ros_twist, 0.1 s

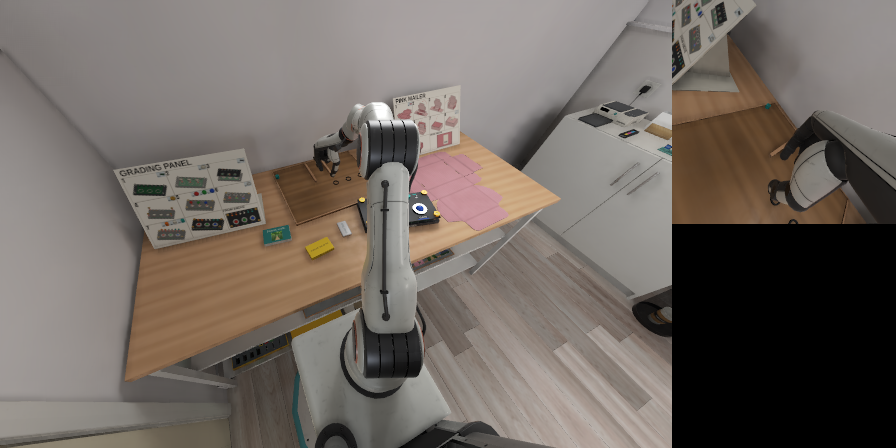R 770 -157 107, 1 2 -100, 87 49 2, 24, tips 21 35 177, 22 98 178, 9 62 105, -14 57 94, -31 56 85. Base. Camera 12 125 732, 57 -25 -78, -40 -92 0

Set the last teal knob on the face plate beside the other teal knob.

twist: {linear: {x: 0.147, y: 0.174, z: 0.006}, angular: {x: 0.00, y: 0.00, z: 0.00}}
gripper: {position: 0.024}
thumb: {thumb_x: 0.000, thumb_y: 0.000, thumb_z: 0.000}
index: {index_x: 0.000, index_y: 0.000, index_z: 0.000}
middle: {middle_x: 0.000, middle_y: 0.000, middle_z: 0.000}
ring: {ring_x: 0.000, ring_y: 0.000, ring_z: 0.000}
little: {little_x: 0.000, little_y: 0.000, little_z: 0.000}
cmd_vel: {linear: {x: 0.000, y: 0.000}, angular: {z: 0.00}}
